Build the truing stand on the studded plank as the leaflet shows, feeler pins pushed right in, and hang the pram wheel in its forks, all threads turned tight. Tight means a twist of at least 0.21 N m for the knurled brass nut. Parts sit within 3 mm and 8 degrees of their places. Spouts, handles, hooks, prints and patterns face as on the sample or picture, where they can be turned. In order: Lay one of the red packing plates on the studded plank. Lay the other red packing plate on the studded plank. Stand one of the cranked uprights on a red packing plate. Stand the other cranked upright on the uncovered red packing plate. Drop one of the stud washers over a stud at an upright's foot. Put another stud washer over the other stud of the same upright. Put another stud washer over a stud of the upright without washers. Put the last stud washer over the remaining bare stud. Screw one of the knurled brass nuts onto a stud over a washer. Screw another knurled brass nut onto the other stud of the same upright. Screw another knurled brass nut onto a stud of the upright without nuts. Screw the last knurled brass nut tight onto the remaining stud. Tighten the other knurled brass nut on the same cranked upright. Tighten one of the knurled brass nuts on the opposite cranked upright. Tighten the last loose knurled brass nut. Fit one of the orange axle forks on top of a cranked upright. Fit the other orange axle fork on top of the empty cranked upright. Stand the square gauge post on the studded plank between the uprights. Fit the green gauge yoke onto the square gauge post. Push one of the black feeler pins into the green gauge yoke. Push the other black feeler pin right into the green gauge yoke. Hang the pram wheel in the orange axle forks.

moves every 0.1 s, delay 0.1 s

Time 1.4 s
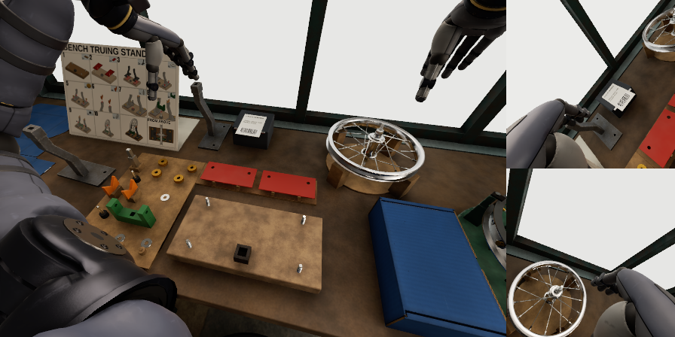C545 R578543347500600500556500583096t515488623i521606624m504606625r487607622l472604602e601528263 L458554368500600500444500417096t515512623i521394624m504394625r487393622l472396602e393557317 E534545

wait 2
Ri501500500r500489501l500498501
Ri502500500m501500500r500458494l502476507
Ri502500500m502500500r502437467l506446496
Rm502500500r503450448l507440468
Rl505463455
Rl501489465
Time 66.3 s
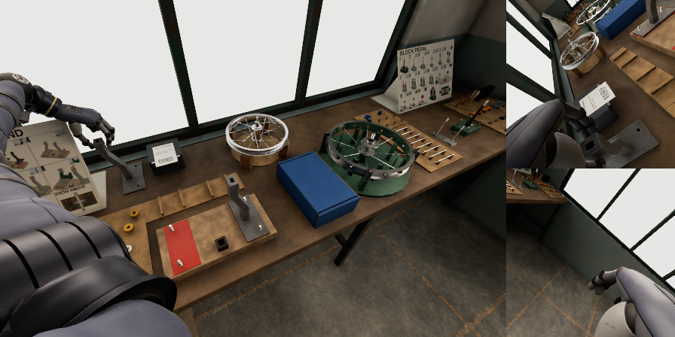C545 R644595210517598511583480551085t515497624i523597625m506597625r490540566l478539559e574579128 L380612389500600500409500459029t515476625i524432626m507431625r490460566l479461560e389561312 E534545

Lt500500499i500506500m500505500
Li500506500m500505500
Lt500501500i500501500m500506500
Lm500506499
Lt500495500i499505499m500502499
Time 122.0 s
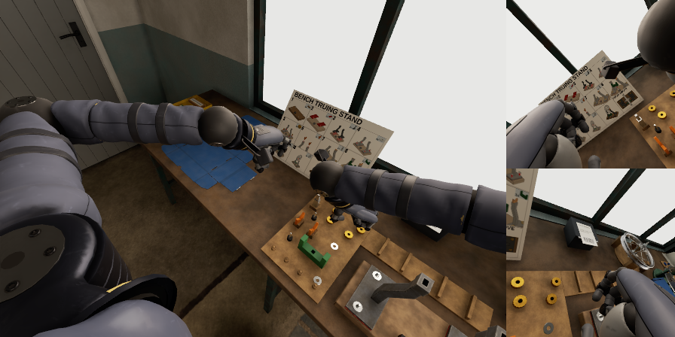C545 R566636332503600500600497505020t516523606i517572608m506544574r490540566l479539560e590557275 L514602357516598513426521436021t517478606i517428608m506457574r490460566l479461560e408556332 E534545

R501555499500503502500e492560490
R501554499500503501500e487557488
R500551499500503501500e483552487
R500544500e483542488
R500532500e486530490
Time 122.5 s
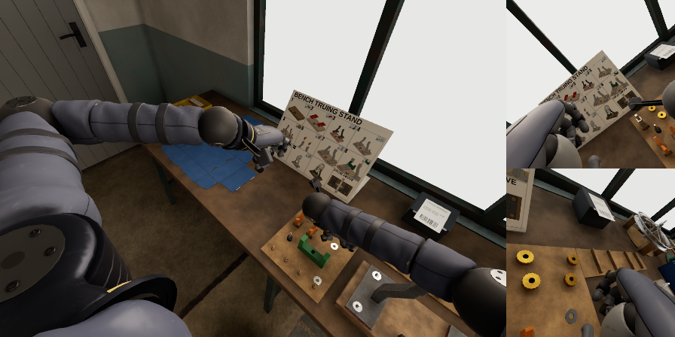C545 R566664331500600499600500499020t516523606i517572608m506544574r490540566l479539560e584587270 L514602357516598513426521436021t517478606i517428608m506457574r490460566l479461560e408556332 E534545

R500515500
hold
R501499500
L500500500
hold
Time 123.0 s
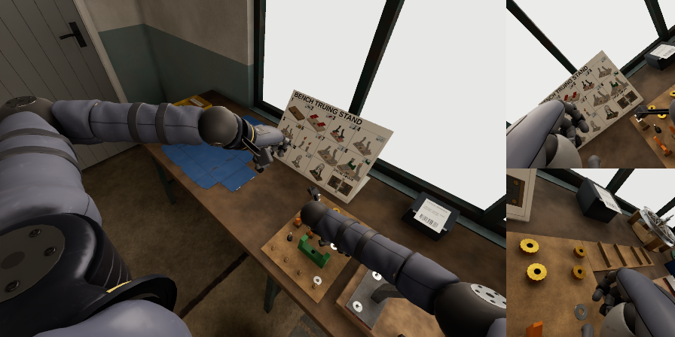C545 R566670331500600500600500499020t516523606i517572608m506544574r490540566l479539560e581595268 L514602357516598513426521436021t517478606i517428608m506457574r490460566l479461560e408556332 E534545

R500500500
R502506501e496506498
R505514502501501500500e493512495
R504515501e492512496
R502511501
R500506500
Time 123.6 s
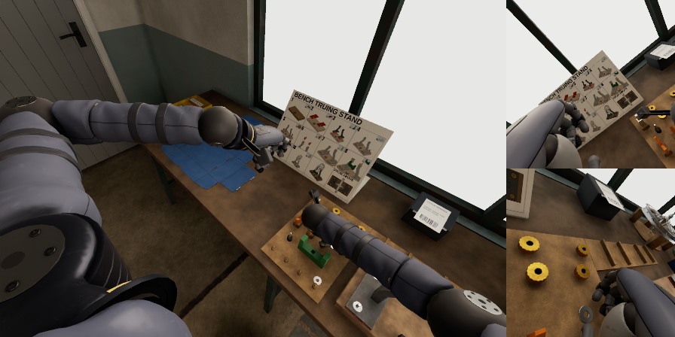C545 R568674332500600500600500498020t516523606i517572608m506544574r490540566l479539560e579598266 L514602357516598513426521436021t517478606i517428608m506457574r490460566l479461560e408556332 E534545

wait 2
R500501500
hold
Rt501502500i500498501
R500500500t501505500i500496501
hold
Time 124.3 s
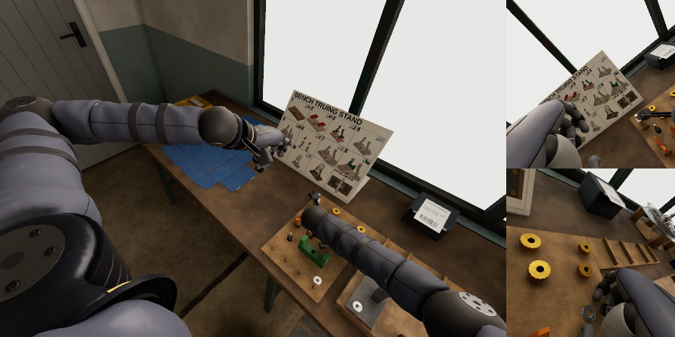C545 R568676332500600501600500498019t516523606i517571607m506544574r490540566l479539560e578599266 L514602357516598513426521436021t517478606i517428608m506457574r490460566l479461560e408556332 E534545

R500500500i500495500
Ri500495500
R500499500t500501500i500495500
Rt500502500i500495500
Rt500503500i500495500
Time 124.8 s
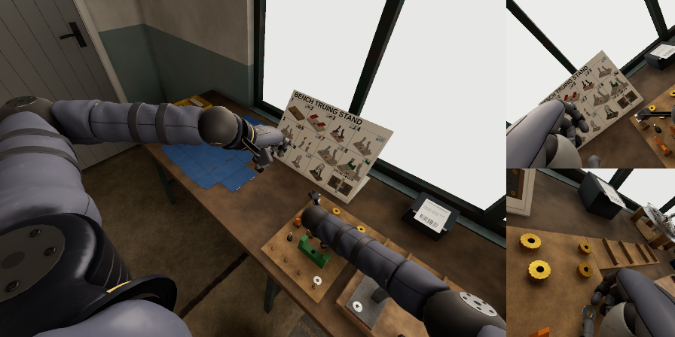C545 R568676332500600500600500498011t517528606i518564608m506544574r490540566l479539560e578599266 L514602357516598513426521436021t517478606i517428608m506457574r490460566l479461560e408556332 E534545

Ri500497500
Rt500501499i500498498m500500499r500500499l500500499
Rt501503498i501496497m500500497r500500497l500500497
Rl501500497
Rt500504498i501495498m500500497r500500497
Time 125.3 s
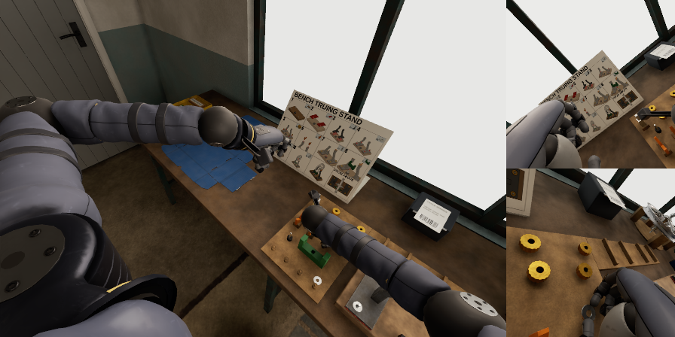C545 R568675332500600500600500498009t517529607i518563608m506544573r490540565l479539559e578599266 L514602357516598513426521436021t517478606i517428608m506457574r490460566l479461560e408556332 E534545

Rm500500497r500500497l501501497
Rm500500497r500500497
R500499500
R501488500500499500500i501494498m500500497r500500497l500501498
R503473499500497499500
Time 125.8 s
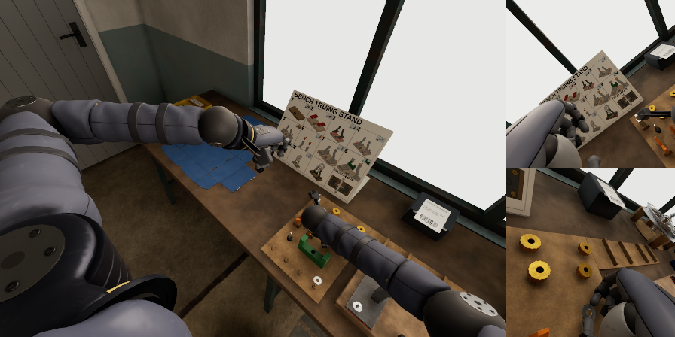C545 R568675332500600500600500498009t518529607i518563608m506544568r490540561l479540554e578599266 L514602357516598513426521436021t517478606i517428608m506457574r490460566l479461560e408556332 E534545

R511461498500494499500
R521456497500490500500m500501498r499501499l500501499
R534459495500487501500e547474486
R543467494500486500500
R550476493499484500500r500502499
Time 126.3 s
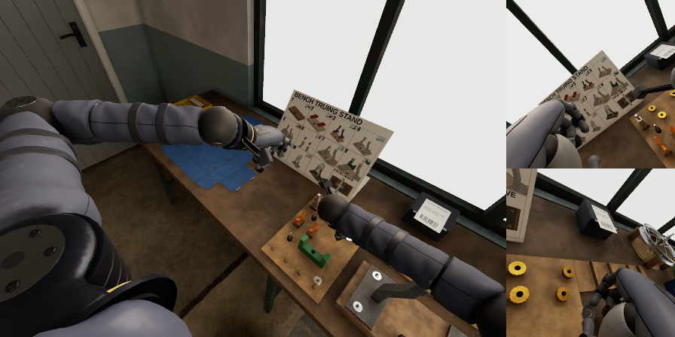C545 R576657331500600501599499512009t518530607i518563609m506545565r490541558l479541552e595590262 L514602357516598513426521436021t517478606i517428608m506457574r490460566l479461560e408556332 E534545

R553483492499483500500
R554487492500482500500e540479465
R554488492500481500500e536479463
R554489488500480500500e533481459
R552491483500480500500e530482455
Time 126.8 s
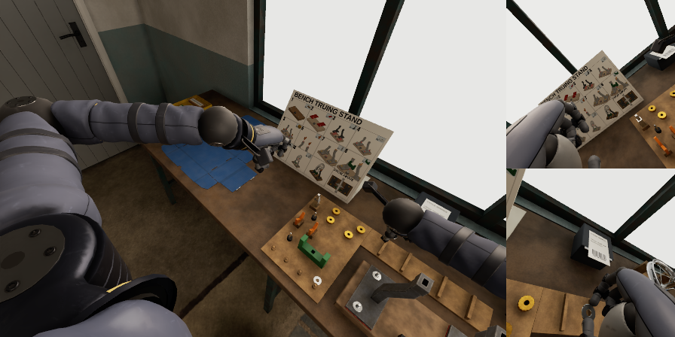C545 R604647327501600500590499543009t518530607i518563609m506545565r490543557l479542552e616579246 L514602357516598513426521436021t517478606i517428608m506457574r490460566l479461560e407556332 E534545

R547493474500480500500e527484450
R541495465500480500500e524484444
R531498456500480500500
R520502449500480500500
R509505445500481501500
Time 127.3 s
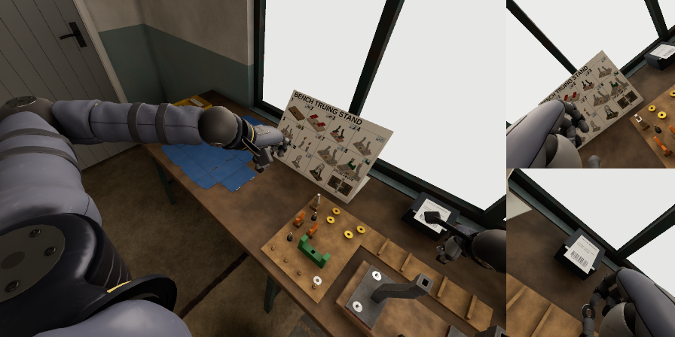C545 R627644312501600500569499573009t518530607i518563609m506545565r490543557l479542552e630570219 L514602357516598513426521436021t517478606i517428608m506457574r490460566l479461560e407556332 E534545

R503506444500482501500
R500508444500483500500
R499510445500484500500
R498514446500486500500
R499519449500488500500
